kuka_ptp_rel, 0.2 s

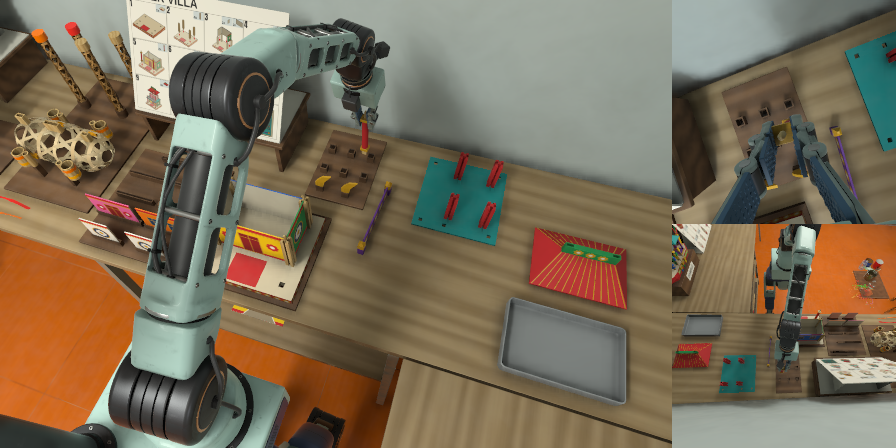R joints -4 48 -13 73 14 43 -6, 724 -54 981, 31 -3 -95, -11 -99 0, 18. Torso joints 396. Base. Camera -15 -245 1745, 50 19 -85, 31 -95 -3

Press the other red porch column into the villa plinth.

PTP_REL {A1 -7.13, A2 -8.06, A3 -5.55, A4 12.26, A5 -1.42, A6 -3.09, A7 11.43}
GRIP(0.0)
